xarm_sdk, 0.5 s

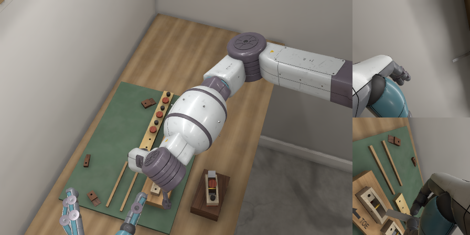R 631 -52 139, -11 -68 -72, 97 10 -24, 2, tips 25 42 134, 27 71 135, 9 56 79. L 610 221 428, 33 -93 17, -94 -34 1, 119, tips 22 14 152, 30 -130 154, 6 -130 154. Base. Camera 369 444 1130, 22 -54 -81, -92 -38 1
right.set_servo_cartesian([631.2, -51.8, 139.0, -161.8, 40.5, 107.8])
right.set_gripper_position(11)
right.move_thumb(25.4, 41.7, 133.9)
right.move_index(27.0, 71.4, 135.4)
right.move_middle(8.6, 55.9, 78.8)
left.set_servo_cartesian([610.1, 221.1, 427.7, 1.9, -80.1, 107.9])
left.set_gripper_position(850)
left.move_thumb(21.5, 13.7, 151.9)
left.move_index(29.9, -129.6, 153.6)
left.move_middle(5.8, -130.1, 154.5)
base.move(0.0, 0.0, 0.0)

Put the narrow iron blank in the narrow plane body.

right.set_servo_cartesian([628.8, -49.2, 129.4, -161.1, 40.6, 107.5])
right.set_gripper_position(0)
right.move_thumb(26.6, 51.5, 129.5)
right.move_index(28.0, 63.4, 131.3)
right.move_middle(8.6, 56.0, 78.9)
left.set_servo_cartesian([610.1, 221.1, 427.4, 2.1, -80.1, 107.7])
base.move(-0.1, 0.0, 0.0)
